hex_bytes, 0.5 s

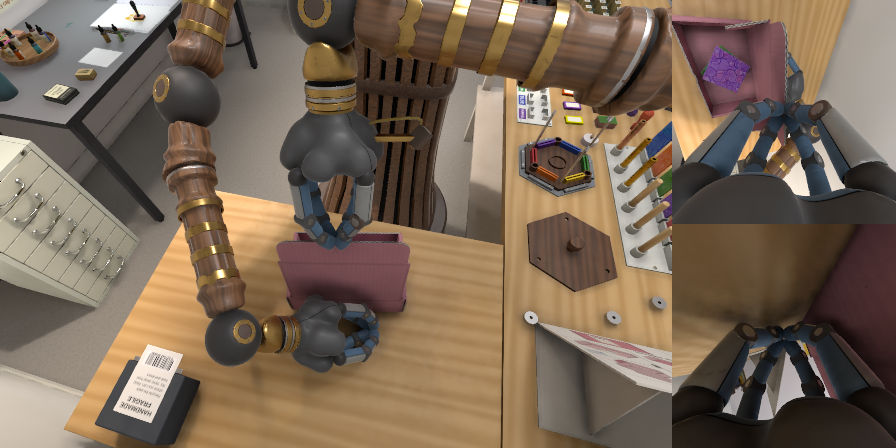R 27 699 182, 74 64 20, 50 -72 48, 4, tips 0 -12 178, 12 -1 177, 0 11 178, -12 0 178. L -24 435 253, -2 90 -44, 69 -31 -66, 6, tips 0 13 180, 13 0 179, 0 -13 179, -12 0 179. Base. Camera 728, -5 85 53, 100 5 0

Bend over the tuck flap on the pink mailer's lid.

8008008008067FB800FFF80080080080080080080080080080080080099D67183B71A719804FB7800800800800800800800800800800800800800800800
